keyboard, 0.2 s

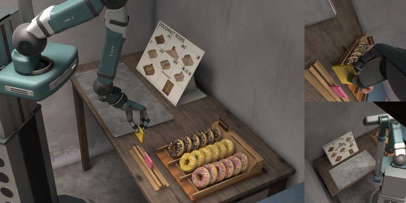R -42 985 1220, 19 91 -37, 88 1 47, 0, tips 15 39 124, 21 54 125, 4 54 125. Base. Camera 1903, 1 57 82, 100 -1 0

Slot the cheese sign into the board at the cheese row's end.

> d9 r5
